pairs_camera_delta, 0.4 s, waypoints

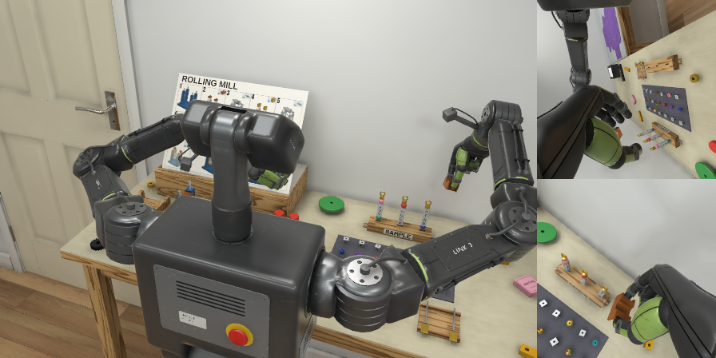R 466 7 1192, -23 91 33, 17 -30 94, 15, tips 15 27 124, 16 68 125, 6 45 63, -10 43 56, -22 42 51. L 12 -6 1121, 64 30 71, -51 -53 68, 40, tips 15 -19 124, 21 -74 125, 4 -75 125, -12 -75 122, -28 -77 109. Base. Camera 821, 2 -86 -51

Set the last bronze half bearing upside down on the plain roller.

R: position x=-71 y=-41 z=-47 rotation rx=-12.5 ry=-2.9 rz=+16.0 grip=-15 thumb thumb_x=+2 thumb_y=+18 thumb_z=-5 index index_x=+2 index_y=-18 index_z=-5 middle middle_x=+0 middle_y=+0 middle_z=+0 ring ring_x=+0 ring_y=+0 ring_z=+0 little little_x=+0 little_y=+0 little_z=+0 | L: position x=+36 y=+4 z=-62 rotation rx=+18.8 ry=+21.4 rz=-3.4 grip=-1 thumb thumb_x=+0 thumb_y=+0 thumb_z=+0 index index_x=+0 index_y=+0 index_z=+0 middle middle_x=+0 middle_y=+0 middle_z=-1 ring ring_x=+0 ring_y=+0 ring_z=+0 little little_x=+0 little_y=+0 little_z=+0 | base forward=+0 left=+0 turn_left=+0.0
